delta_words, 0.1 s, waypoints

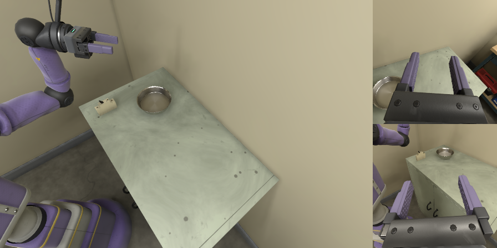R -219 379 -89, 3 7 100, 99 -13 -2, 68. L -180 292 422, 99 13 -1, 2 -17 -99, 45. Camera 664, 3 84 54, 100 -4 0

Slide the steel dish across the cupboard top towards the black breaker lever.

R right 0 tipaway 0 L right 7 down 19 away 10 ccw 1 tipleft 4 close 11
